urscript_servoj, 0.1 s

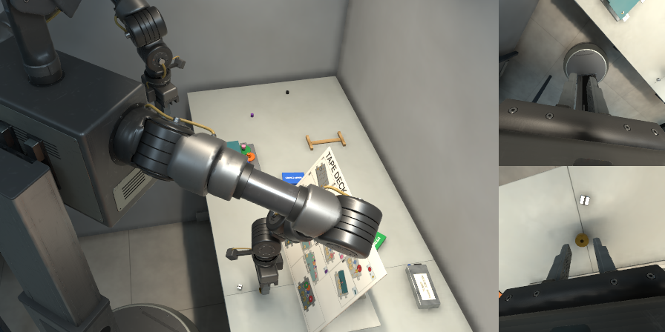R joints 45 76 -109 125 -36 -40 -11, 191 -425 43, 0 0 -100, 76 65 0, 37. L joints 109 -2 -105 119 -67 10 10, 371 5 314, 0 0 -100, -34 -94 0, 19. Torso joints 930. Base. Camera -451 -736 1231, 61 34 -72, 50 -87 1
servoj([0.7845, 1.3304, -1.8991, 2.1875, -0.6237, -0.7021, -0.1905]) # right
rq_move(170) # right
servoj([1.9104, -0.0304, -1.8333, 2.0777, -1.1711, 0.1719, 0.1801]) # left
rq_move(212) # left
set_torso([0.930])
set_base([0.000, 0.000, 0.0000])

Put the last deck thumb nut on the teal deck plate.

servoj([0.7414, 1.2961, -1.9040, 2.1272, -0.5549, -0.6963, -0.2353]) # right
servoj([1.9107, -0.0304, -1.8329, 2.0790, -1.1712, 0.1715, 0.1816]) # left
set_base([0.000, 0.000, -0.0001])
